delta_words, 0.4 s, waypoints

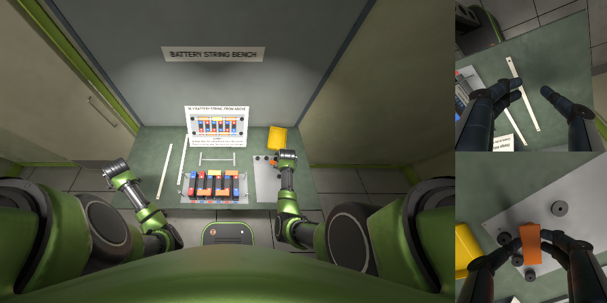R 328 905 427, 0 100 0, -40 0 -92, 27, tips 0 -22 145, 12 22 146, -12 21 147. L -503 782 270, 0 100 0, -91 0 42, 29, tips 0 24 146, 12 -22 147, -12 -22 147. Base. Head 0 60. Camera 1834, 0 87 50, 100 0 0

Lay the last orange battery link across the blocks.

R left 123 up 63 near 18 ccw 7 close 15t500516495i500488496m500487496 L down 1 tipaway 0 open 1t500500500i500500500m500500500 B500500500 E500500
